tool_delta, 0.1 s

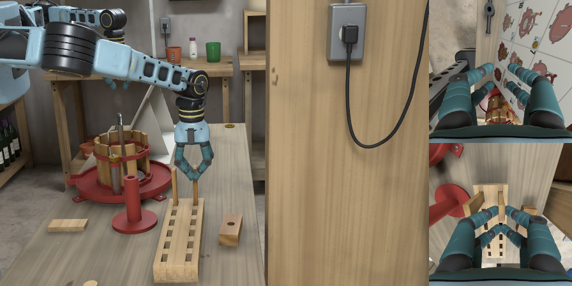R -63 463 1117, 0 100 0, 100 0 -2, 4, tips 19 -8 130, 19 12 131, -19 6 130, -19 -5 130. L -336 365 1670, 0 100 0, 99 0 17, 21, tips 18 19 131, 19 -18 131, -19 -19 131, -19 19 131. Base. Camera 596, -1 33 94, 100 3 0

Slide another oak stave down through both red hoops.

R504498472500500500496t500513494i500479489m500482490r500518489 L500500500500500500501t500500500i500500500m500500500r500501500 B500500500
